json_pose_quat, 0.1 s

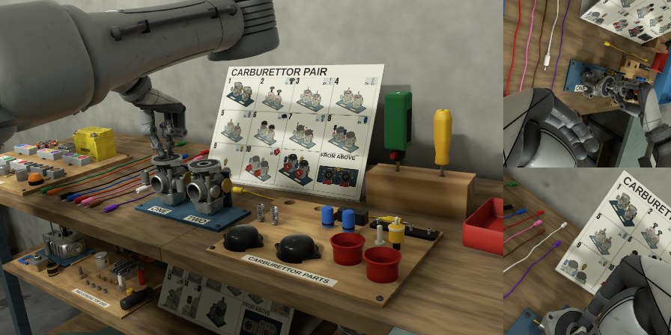R 624 130 951, 3 0 -100, 100 0 3, 0, tips 16 37 135, 17 60 137, 7 47 74, -11 45 66. L 576 361 1089, -58 -80 18, -27 39 88, 22, tips 15 -31 134, 25 -69 136, 6 -70 135, -11 -70 131. Base. Camera -33 -636 1204, 74 60 -30, 61 -79 -8
{"right": {"position": [0.624, 0.130, 0.951], "rotation": [0.009, 0.708, 0.706, 0.011], "gripper": 0.000, "thumb": [0.016, 0.037, 0.135], "index": [0.017, 0.060, 0.137], "middle": [0.007, 0.047, 0.074], "ring": [-0.011, 0.045, 0.066]}, "left": {"position": [0.576, 0.361, 1.089], "rotation": [0.765, 0.548, -0.331, -0.063], "gripper": 0.022, "thumb": [0.015, -0.031, 0.134], "index": [0.025, -0.069, 0.136], "middle": [0.006, -0.070, 0.135], "ring": [-0.011, -0.070, 0.131]}, "base": [0.000, 0.000, 0.000]}

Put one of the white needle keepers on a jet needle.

{"right": {"position": [0.624, 0.130, 0.952], "gripper": 0.001, "index": [0.017, 0.061, 0.137], "middle": [0.007, 0.047, 0.075]}, "left": {"thumb": [0.015, -0.032, 0.135]}}
